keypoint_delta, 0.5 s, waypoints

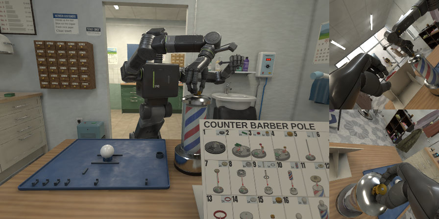R 133 62 648, -1 100 0, -73 0 -68, 30, tips 15 23 125, 24 68 126, 6 68 125, -10 43 56, -22 42 51. L 388 -28 938, -24 71 -66, 36 69 62, 16, tips 15 -31 124, 21 -62 125, 4 -62 126, -12 -62 122, -28 -65 109. Base. Camera 397, 0 22 98, 100 -2 0

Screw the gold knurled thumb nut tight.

R500500500457500520544501478t500499500i500504500m500504500r500498506l501498507 L500499500500501500500501500t500500500i500499500m500500500r500500500l500500500 B500501500
